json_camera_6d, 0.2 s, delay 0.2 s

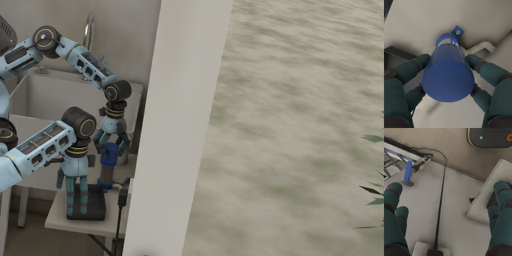R -326 184 1603, -17 90 40, -39 -44 81, 112, tips 19 -66 131, 19 66 131, -19 66 131, -19 -66 131. L -277 79 2012, -17 90 40, 79 -11 60, 41, tips 19 29 130, 19 -28 131, -19 -28 131, -19 28 131. Base. Camera 1913, 17 -90 -40
{"right": {"position": [-0.326, 0.184, 1.603], "rotation": [-0.905, 0.016, -0.426, -0.389, -0.439, 0.810], "gripper": 0.112, "thumb": [0.019, -0.066, 0.131], "index": [0.019, 0.066, 0.131], "middle": [-0.019, 0.066, 0.131], "ring": [-0.019, -0.066, 0.131]}, "left": {"position": [-0.277, 0.079, 2.012], "rotation": [-0.585, -0.421, 0.693, 0.792, -0.115, 0.599], "gripper": 0.041, "thumb": [0.019, 0.029, 0.130], "index": [0.019, -0.028, 0.131], "middle": [-0.019, -0.028, 0.131], "ring": [-0.019, 0.028, 0.131]}, "base": [0.000, 0.000, 0.000]}

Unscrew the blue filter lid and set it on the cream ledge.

{"right": {"position": [-0.325, 0.184, 1.604], "rotation": [-0.904, 0.015, -0.426, -0.389, -0.439, 0.810], "gripper": 0.112, "thumb": [0.019, -0.066, 0.131], "index": [0.019, 0.066, 0.131], "middle": [-0.019, 0.066, 0.131], "ring": [-0.019, -0.066, 0.131]}, "left": {"position": [-0.276, 0.078, 2.013], "rotation": [-0.983, -0.139, -0.121, -0.053, -0.418, 0.907], "gripper": 0.026, "thumb": [0.019, 0.004, 0.121], "index": [0.019, 0.009, 0.114], "middle": [-0.019, 0.009, 0.114], "ring": [-0.019, -0.009, 0.114]}, "base": [0.000, 0.000, 0.000]}
